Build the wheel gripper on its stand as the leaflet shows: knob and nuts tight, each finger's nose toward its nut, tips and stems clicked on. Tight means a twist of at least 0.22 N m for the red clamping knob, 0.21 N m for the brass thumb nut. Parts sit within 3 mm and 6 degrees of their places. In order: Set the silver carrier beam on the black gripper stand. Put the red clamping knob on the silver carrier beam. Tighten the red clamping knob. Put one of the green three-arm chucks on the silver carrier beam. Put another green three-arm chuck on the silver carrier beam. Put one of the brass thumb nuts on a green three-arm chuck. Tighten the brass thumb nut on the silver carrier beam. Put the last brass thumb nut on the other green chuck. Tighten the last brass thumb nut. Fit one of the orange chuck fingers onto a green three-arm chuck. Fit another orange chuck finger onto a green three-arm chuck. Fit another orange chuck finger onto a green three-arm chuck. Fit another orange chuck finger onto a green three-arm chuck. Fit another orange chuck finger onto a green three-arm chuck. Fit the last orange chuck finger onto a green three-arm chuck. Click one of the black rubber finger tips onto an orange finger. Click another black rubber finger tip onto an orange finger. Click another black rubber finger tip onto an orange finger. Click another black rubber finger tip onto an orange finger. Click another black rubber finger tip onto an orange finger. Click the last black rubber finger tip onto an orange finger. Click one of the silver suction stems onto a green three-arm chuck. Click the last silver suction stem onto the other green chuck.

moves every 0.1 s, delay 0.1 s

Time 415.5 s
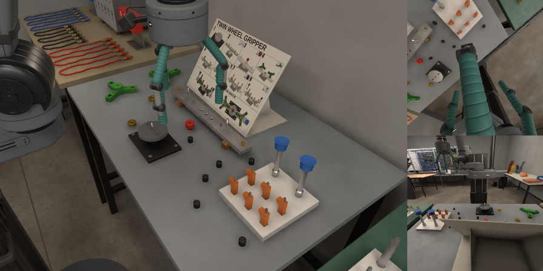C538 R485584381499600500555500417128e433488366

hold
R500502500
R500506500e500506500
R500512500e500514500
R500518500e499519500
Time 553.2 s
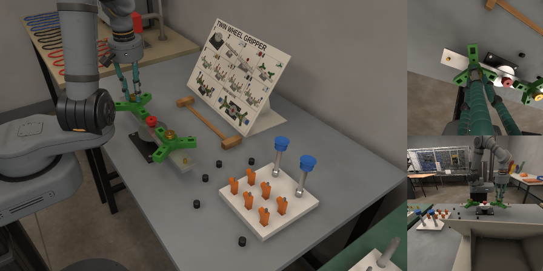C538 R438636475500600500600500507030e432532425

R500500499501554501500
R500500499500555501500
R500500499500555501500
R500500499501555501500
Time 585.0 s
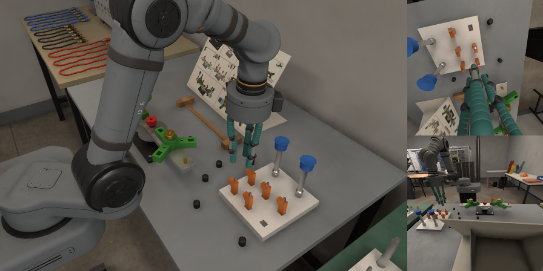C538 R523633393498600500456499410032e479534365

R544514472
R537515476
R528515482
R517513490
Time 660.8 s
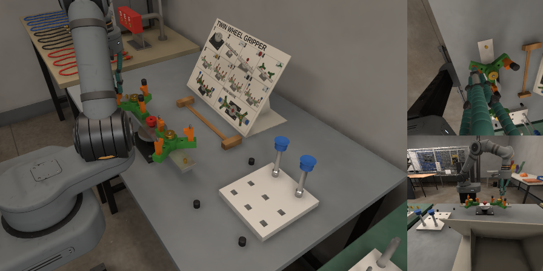C538 R423630475500600500545500590017e436542419

hold
hold
R500498500
R500493500
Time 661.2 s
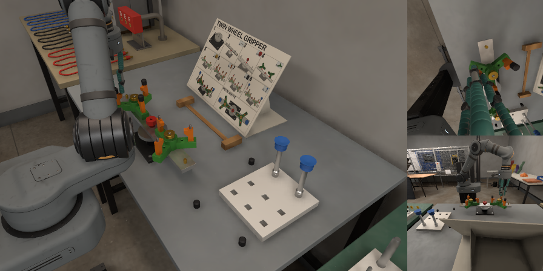C538 R423630475500600500545500590028e436542419

R502486499
R505478498
R512475495500501500500
R527480488500503500500
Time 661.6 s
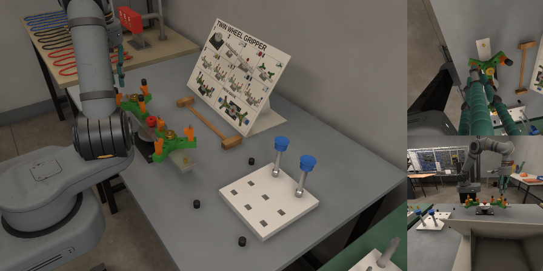C538 R424622474500600500545500589028e436540417

R541489482500505500504
R551499478499506500500
R555506476499507500500
R556511476500508499500
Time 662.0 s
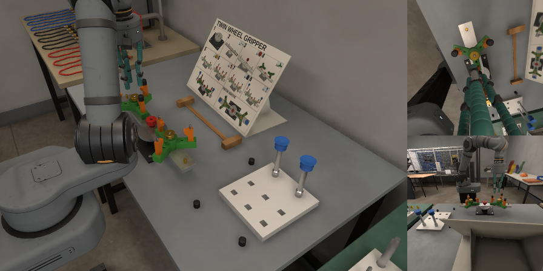C538 R443619466500600500551500586032e445536409

R556513476500508499500
R555515476499507500500
R555516476499508500500
R555516476500508499500
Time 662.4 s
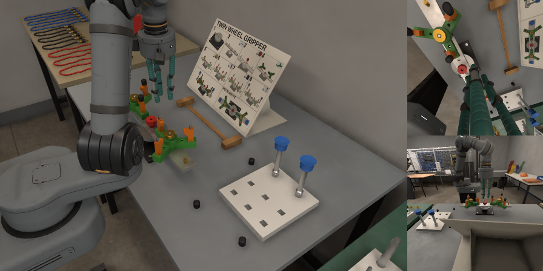C538 R467625455499600500561501579032e456536400

R555515476500508499500
R555515476500508499500
R555515477500507499500
R555516477500507500500
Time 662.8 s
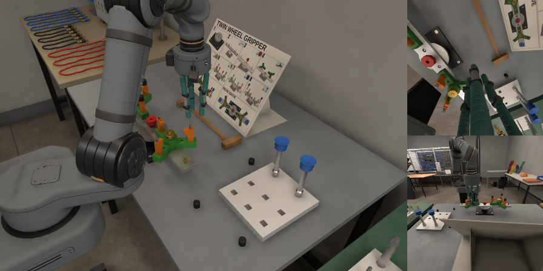C538 R491632444500600500570501571032e467537395

R555517477500508500500
R554519476500508499500
R553521477500507499500
R550525478500507499500
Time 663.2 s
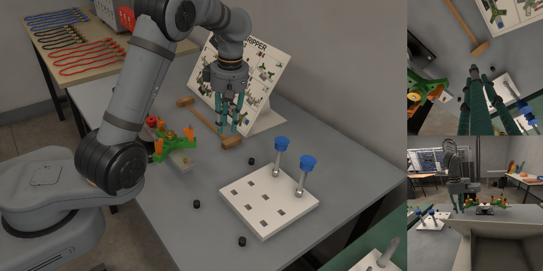C538 R515640434499600499578501563032e480542393

R544529481500507499500
R533530487500505498500
R520527492
R508520497501501499500
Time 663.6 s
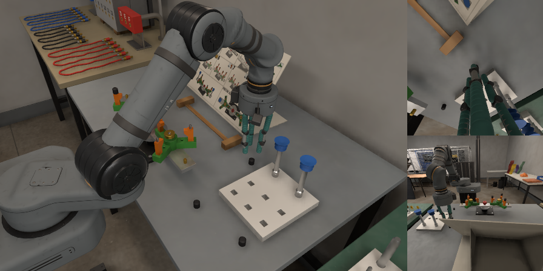C538 R532653426499600499583501556032e493551392

R502512500
R501505500500500499500
hold
R499500501
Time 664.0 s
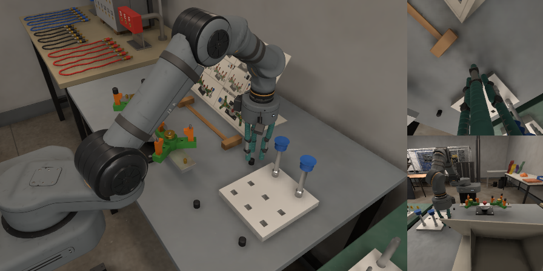C538 R534657426500600500583500555032e495554392

hold
hold
hold
R499503500
R498507500
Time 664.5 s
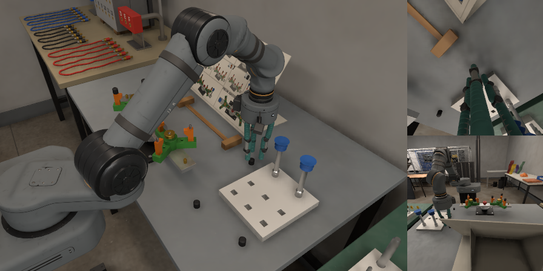C538 R533657426500600500583500555032e495554392

R498512500
R498515500
R499513500501500500500e502506498
R500508500501500500476e502506497
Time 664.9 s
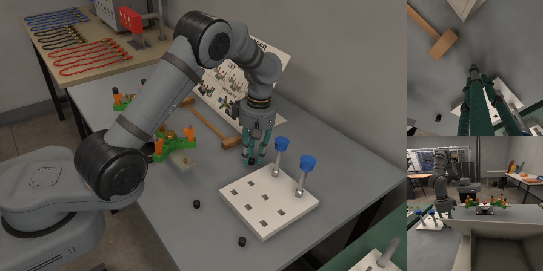C538 R532663426500600499583500555032e496556393

R500503500
hold
hold
hold
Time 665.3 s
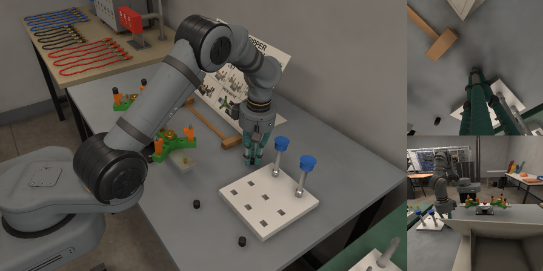C538 R532664426500600500583500555017e497557393

hold
R500499500
R500495500
R500489500
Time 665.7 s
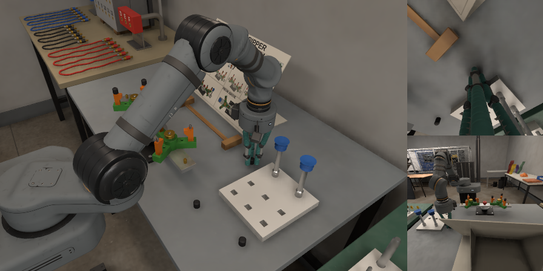C538 R532664426500600500583500555016e496557393

R498478500
R494468500
R486459499
R476454499
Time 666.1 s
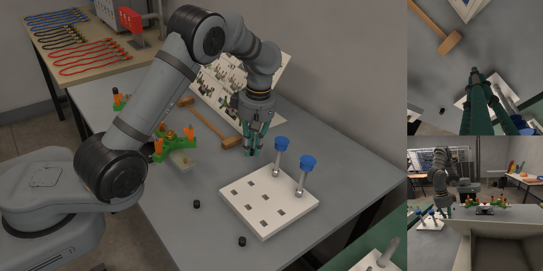C538 R531653426500600501583499555016e493552391

R466456500
R458460500
R451466500
R448471500
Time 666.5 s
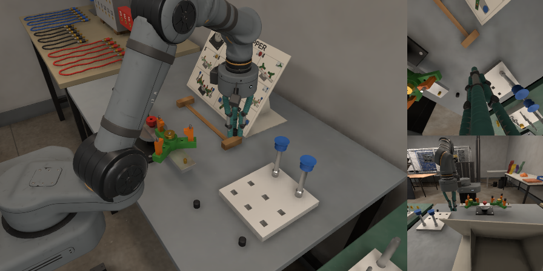C538 R515634426501600501583498555016e480540385

R448476500
R451481500
R458488500
R468495500
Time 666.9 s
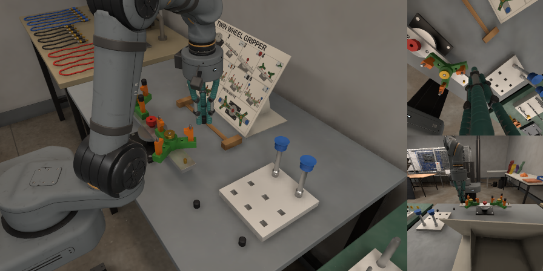C538 R494624426501600501583499555016e466532378

R481502500
R491507500
hold
R500502500
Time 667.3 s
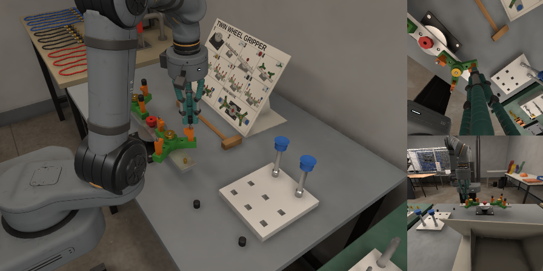C538 R486625426500600500583500555016e462531376

hold
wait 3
R500501500
R500502499
R500504499
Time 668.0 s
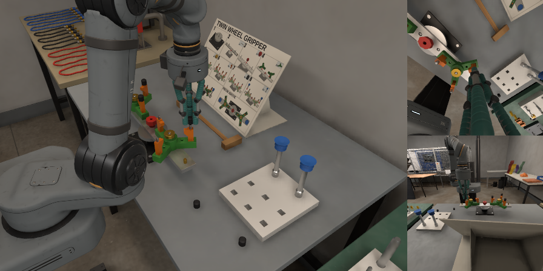C538 R486625426500600500583500555016e462531376

R500505500
R499506501
R499506500
R500506500
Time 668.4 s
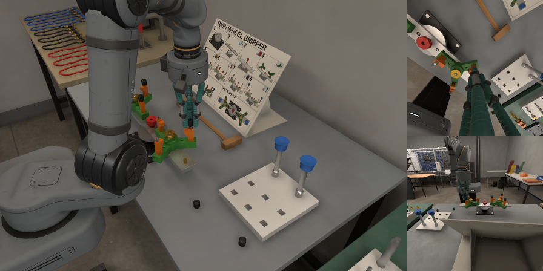C538 R486627426500600500583500555016e463531377

R501506500
R500505500
R500505500
R500506500
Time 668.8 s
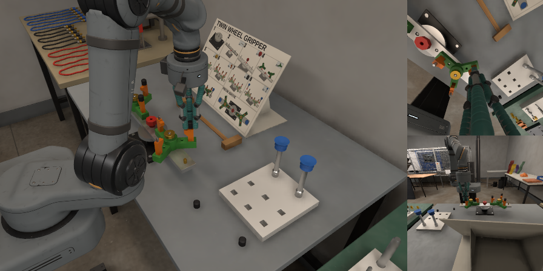C538 R486629426500600500583500555016e463531377

R500507500
R500507500
R500504500
R500502500
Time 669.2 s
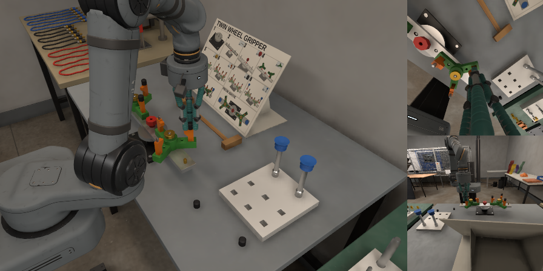C538 R486630426500600500583500555016e463531378

R500501500
hold
hold
R500500500500500500515
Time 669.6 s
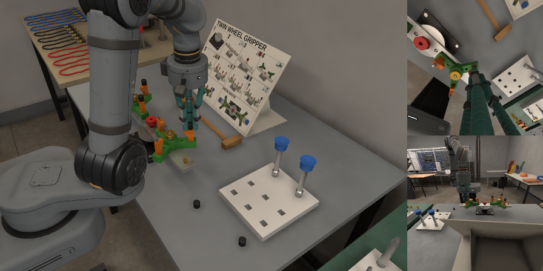C538 R486630426500600500583500555016e463531378

R500500500500500500512
hold
hold
R500498500
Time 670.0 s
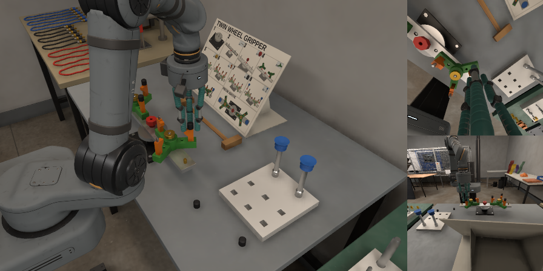C538 R486630426500600500583500555029e463531377

R500493500
R500486498
R501480493500499500500
R503479483500497500500
